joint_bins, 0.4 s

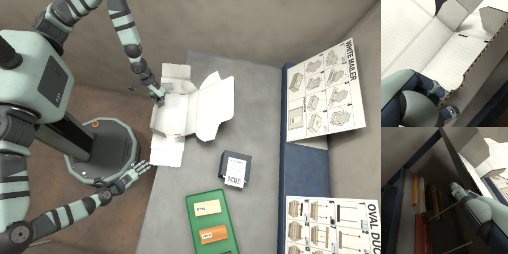R joints 106 71 16 115 -15 -2 -113, 387 -259 747, 15 18 -97, 65 72 23, 24, tips 47 87 63, 22 120 81, 4 128 87, -15 120 84. L joints 126 18 28 120 13 17 -16, 462 78 853, -15 -17 -97, -96 28 10, 0, tips 14 -34 103, 18 -44 103, 4 -43 104, -10 -40 100. Torso joints 697. Base. Camera 600 -412 1744, 3 38 -92, 100 4 5

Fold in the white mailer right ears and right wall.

220 135 111 164 202 132 157 78 128 128 128 128 128 128 128 127 130 129 127 129 128 128 128 127 128 128 128 0 128 128 128 128 128 128 128 128 128 128 128 128 128 128 128 128
